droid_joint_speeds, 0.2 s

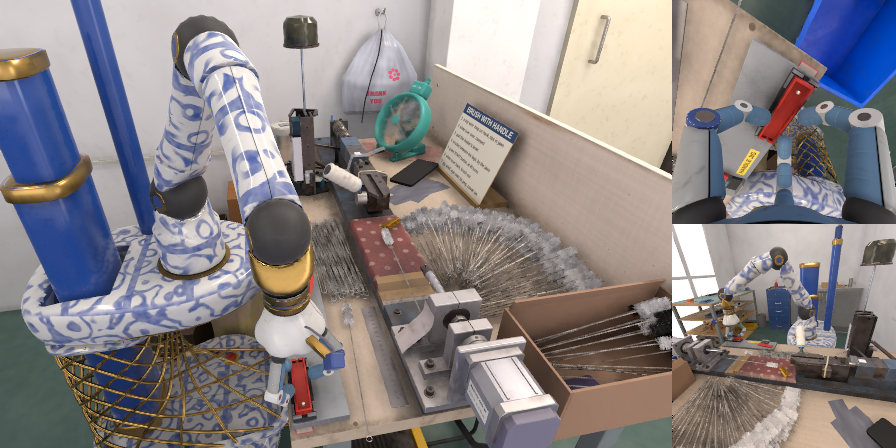R joints 45 26 -26 101 15 55 102, 251 -418 791, 2 -1 -100, -100 0 -2, 33, tips 0 -25 132, 21 13 132, -21 13 132. Torso joints 347. Camera 239 -818 1294, 15 84 -52, 98 -19 -1

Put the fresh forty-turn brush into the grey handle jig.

[0.13, 0.10, 0.09, -0.30, 0.33, 0.11, 0.01, 0.76, 0.000, 0.000, 0.000, 0.000, 0.000, 0.000, 0.000, 0.000, 0.000, 0.000]
